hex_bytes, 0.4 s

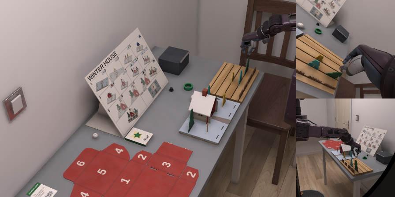R 395 1099 1661, -7 100 3, -84 -8 54, 2, tips 13 28 104, 13 49 105, 5 37 62, -8 34 55, -18 33 49. Base. Camera 1242, -3 63 78, 100 5 0

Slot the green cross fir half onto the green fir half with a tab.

7BD7EF8CC800800800EC98008118027F280A8048008008008007FF7FF7FF800800800800800
